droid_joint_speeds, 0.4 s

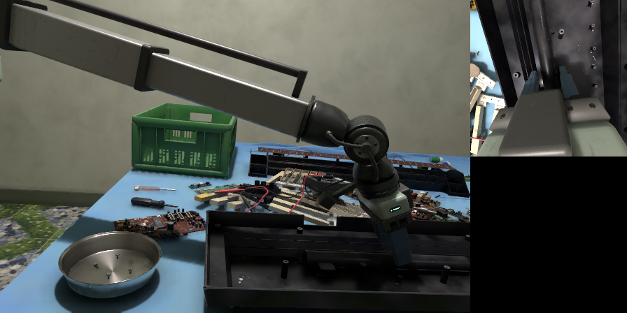R joints 18 78 263 263 9 -55 -22, 1095 -314 44, 42 0 -91, 0 -100 0, 44. Camera 746 -846 342, 9 96 -26, 99 -7 8

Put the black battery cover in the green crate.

[0.00, -0.04, 0.004, 0.004, 0.00, 0.04, -0.01, 0.53]
